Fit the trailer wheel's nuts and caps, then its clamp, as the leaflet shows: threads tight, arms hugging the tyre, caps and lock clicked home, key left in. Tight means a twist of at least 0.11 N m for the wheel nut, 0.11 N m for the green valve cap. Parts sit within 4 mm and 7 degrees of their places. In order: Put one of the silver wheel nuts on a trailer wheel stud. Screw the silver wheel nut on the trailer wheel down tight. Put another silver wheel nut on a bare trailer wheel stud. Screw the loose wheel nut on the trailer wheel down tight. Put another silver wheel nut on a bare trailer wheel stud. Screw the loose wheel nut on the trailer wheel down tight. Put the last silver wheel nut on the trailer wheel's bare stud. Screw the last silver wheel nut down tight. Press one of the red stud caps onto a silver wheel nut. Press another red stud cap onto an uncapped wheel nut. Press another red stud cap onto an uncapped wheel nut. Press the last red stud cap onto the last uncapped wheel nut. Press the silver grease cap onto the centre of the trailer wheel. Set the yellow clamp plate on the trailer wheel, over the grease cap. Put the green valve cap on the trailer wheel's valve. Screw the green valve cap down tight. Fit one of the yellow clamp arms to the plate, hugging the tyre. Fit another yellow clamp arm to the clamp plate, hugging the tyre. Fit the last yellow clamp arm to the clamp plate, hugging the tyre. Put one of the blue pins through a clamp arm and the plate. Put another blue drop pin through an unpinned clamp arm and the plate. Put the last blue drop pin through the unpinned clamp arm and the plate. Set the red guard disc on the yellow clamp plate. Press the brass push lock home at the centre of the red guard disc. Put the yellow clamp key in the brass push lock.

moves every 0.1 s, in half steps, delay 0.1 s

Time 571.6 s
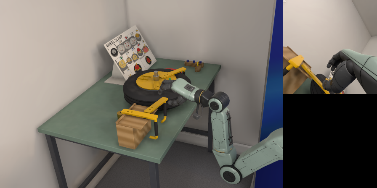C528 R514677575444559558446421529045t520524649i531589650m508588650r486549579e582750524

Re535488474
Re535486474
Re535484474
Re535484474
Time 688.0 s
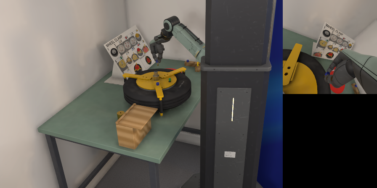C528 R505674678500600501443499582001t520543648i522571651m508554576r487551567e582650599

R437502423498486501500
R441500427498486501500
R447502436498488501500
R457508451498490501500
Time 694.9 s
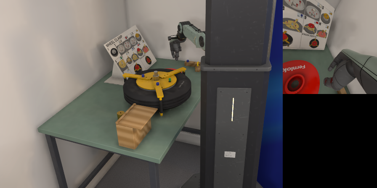C528 R545701754499600499477501597014t520533649i521579650m508553589r487548579e578635643

R588516538502526499500
R579516532501524497500
R563512525501518497500
R544508516502514499500
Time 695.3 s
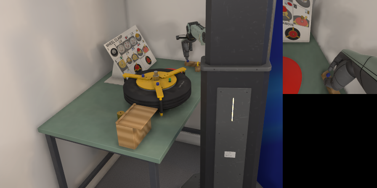C528 R561704761499600499492501600014t520533649i521579650m508553589r487548579e581633647

R521506508
R503500503
R499498498501500497500
R499500498
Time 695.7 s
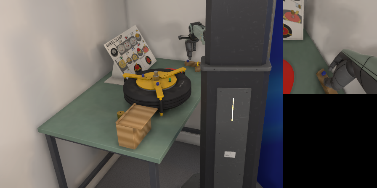C528 R565705762499600500497500600014t520533649i521579650m508553589r487548579e583632648

hold
R499504503
R495510509
R490514513
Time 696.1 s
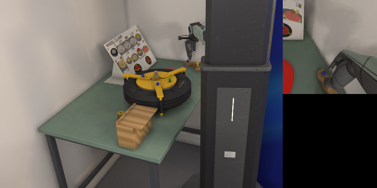C528 R565705762500600500497500600014t520533649i521579650m508553589r487548579e582632648

R488516514
R489520511
R493518505
R500518500t500504500i500497500
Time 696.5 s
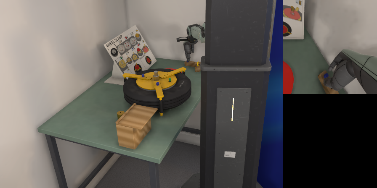C528 R562709765500600500497500600014t520533649i521579650m508553589r487548579e581629653

R502514499t500506500i500495500
R502510499t500506500i500495500
Rt500505500i501494500
Rt500505500i501494500
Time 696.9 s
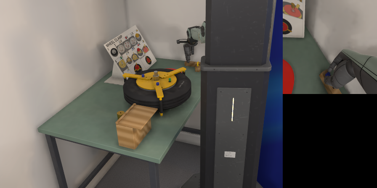C528 R563712765500600500497500600005t520539649i521574651m508553589r487548579e581627654

Rt500506500i500499500
Rt500502499i501496499
Rt500506497i501491497m500500499r500500499
Rt501511496i502486496m500500496r500500496
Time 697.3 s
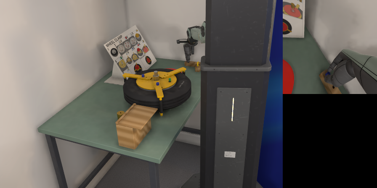C528 R563712765500600500497500600002t520542649i521574651m508553589r487548579e581628654

Rt501512496i503484495
Rm500500496r500500496
Rt501512496i503484495m500500496r500500497
R497500499m500500496r500500497
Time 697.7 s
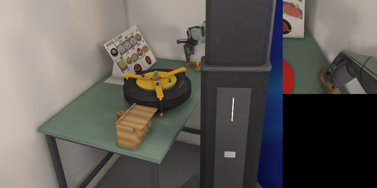C528 R563712765500600501497499600001t521542648i521573651m508553584r487549575e581628654

R497498499t500512496m500500496r500501497
hold
Rm500500497r500501497
Rm500500497r500501497
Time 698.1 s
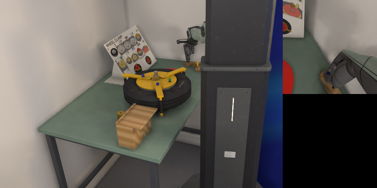C528 R563712765500600500497500600001t521543648i521573651m508553579r487550571e581628654

hold
Rm500501498r500501498
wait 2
R497492499
R497486499
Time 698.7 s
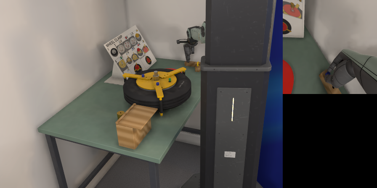C528 R563712765500600500497500600002t520543648i521574651m508554576r487551567e581628654

R498478501
R498470501
R500472500t502509498i501489497r500501500
R500474500t502505499i500494498
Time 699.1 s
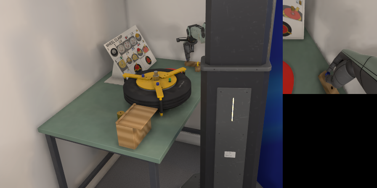C528 R562708765500600500497500600001t519543648i522572651m508554576r487551567e581629653

R501470502
R500460500m500500501r500500501
R499444492500496500500r500499501
R494434481500494500500t501507498i501493498
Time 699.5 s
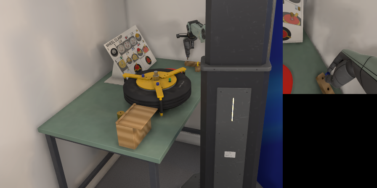C528 R562701765500600500497500600002t520542648i521572650m508554576r487552568e581630651

R488428468498494501500t501508498i501491498
R480426454498492501500t501510497i501490497
R475432437497492499500t502511497i502489497m500500499r500501499
R471442421497492499500t502512496i502487496
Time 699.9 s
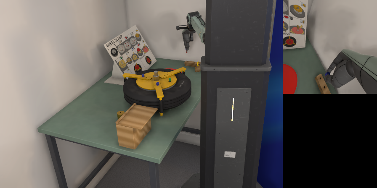C528 R560686758500600501492499600001t520542648i521572651m508554577r487551568e582635643

R467454412498492501500t502514496i502486496
R464468406498490501500
R461484404497490499500
R462494401497492499500i502486495
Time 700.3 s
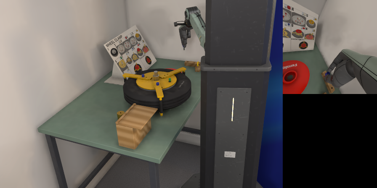C528 R553675740500600501485499599001t520543648i521572651m509554576r487552567e581642629

R461498399496492502500
R461500399496490502500
R462502401498490501500
R462502401498492501500
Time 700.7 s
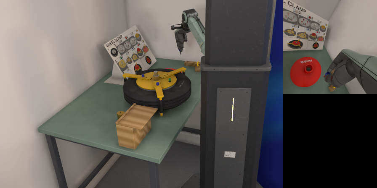C528 R545674718500600501479499598001t520543648i521572650m509554576r487552567e582648613

R461502399497492499500
R461502399497490499500
R461502399498490501500
R462502401498492501500
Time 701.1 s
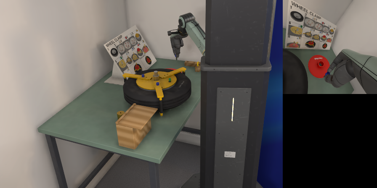C528 R537674696501600501473499596001t520543648i521572650m509554576r487552567e587650598

R461502399498492501500
R462502401498492501500
R465502408496492502500
R470504419496492502500
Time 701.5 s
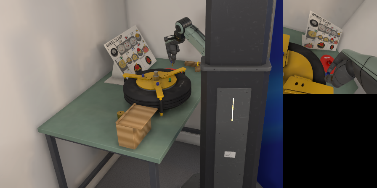C528 R528674671500600501466499594001t520543648i521572650m509554576r487552567e596650584

R476510439498494501500
R485514459498496501500
R491510480
Rt502512496i502489497
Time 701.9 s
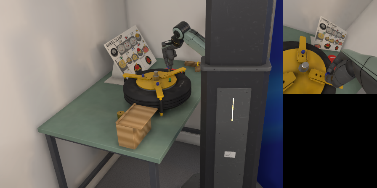C528 R523676659500600501463500593001t520543648i521572650m509554576r487552567e601650582

Rt502507497i501494498
Rt502506498i501495498
R498502501t501506498m500500501r500499501
R496504500503500503500
